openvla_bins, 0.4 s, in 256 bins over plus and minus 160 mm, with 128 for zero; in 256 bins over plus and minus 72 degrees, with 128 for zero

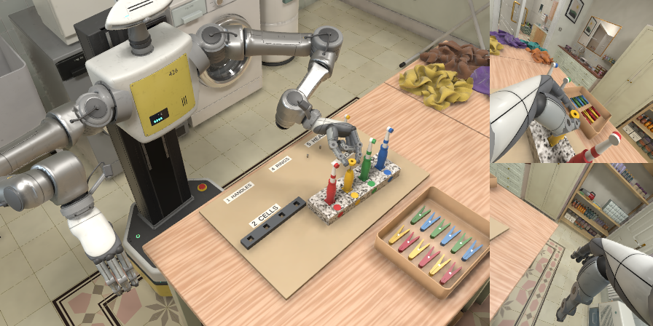R -272 215 953, 6 68 73, 57 58 -58, 104, tips 9 -10 133, 25 112 135, 7 113 135, -11 113 131. L 295 -9 1225, 26 92 -28, -96 22 -15, 7, tips 16 -34 134, 17 -66 135, 7 -48 71, -11 -46 63. Base. Camera 1076, -6 -68 -73

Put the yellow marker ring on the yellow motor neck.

128 128 128 128 128 128 255 128 128 128 128 128 128 128 128 128 128 128 128 127 131 131 131 128 127 0 128 128 128 128 128 129 128 128 129 128 128 128 128 128 128
